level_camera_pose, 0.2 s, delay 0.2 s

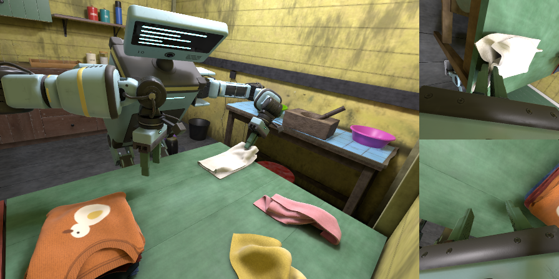R -129 323 500, 0 100 0, -17 0 -99, 61. L 216 375 807, -43 81 -40, -60 -59 -54, 6. Base. Camera 1203, 5 41 91, 99 -12 0
R468581375500600500483500401061 L554594452457581460440441446006 B500500500

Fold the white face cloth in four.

L550585448470591472433459438006
